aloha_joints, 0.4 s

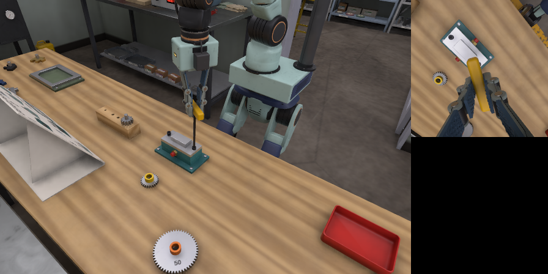R joints 13 20 23 101 -9 61 131, 499 48 204, 0 0 -100, -88 47 0, 17. Torso joints 370. Base. Camera 964 439 596, -62 -47 -63, -62 78 3
[0.222, 0.347, 0.397, 1.756, -0.149, 1.064, 2.289, 0.12, 0.370, 0.000, 0.000, 0.000]

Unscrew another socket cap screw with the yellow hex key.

[0.294, 0.374, 0.489, 1.762, -0.198, 1.049, 1.983, 0.00, 0.370, 0.000, 0.000, 0.000]
